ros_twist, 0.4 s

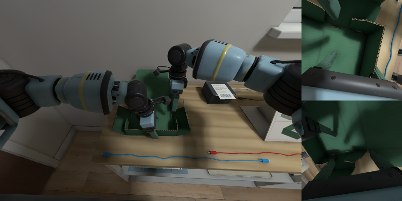R 570 -89 73, -19 -1 -98, 98 -5 -19, 108. L 461 -10 17, 0 -33 -94, -100 -2 1, 88. Base. Camera 219 4 454, 67 3 -74, 4 -100 0

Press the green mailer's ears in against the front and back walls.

right_twist: {linear: {x: -0.042, y: 0.000, z: 0.002}, angular: {x: 0.00, y: 0.00, z: 0.00}}
right_gripper: {position: 0.108}
left_twist: {linear: {x: 0.000, y: 0.000, z: 0.000}, angular: {x: 0.00, y: 0.00, z: 0.00}}
left_gripper: {position: 0.088}
cmd_vel: {linear: {x: 0.000, y: 0.000}, angular: {z: 0.000}}
